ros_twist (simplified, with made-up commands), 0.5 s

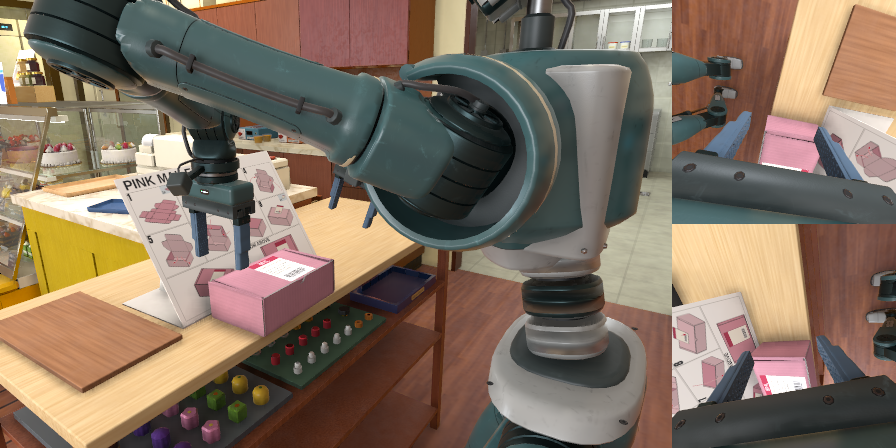R 406 -172 162, 34 0 -94, -94 0 -34, 80. L 432 170 173, 4 0 -100, 100 -1 4, 80. Base. Camera -103 640 430, 53 -79 -29, -83 -55 -2

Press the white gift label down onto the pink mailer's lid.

finished: true
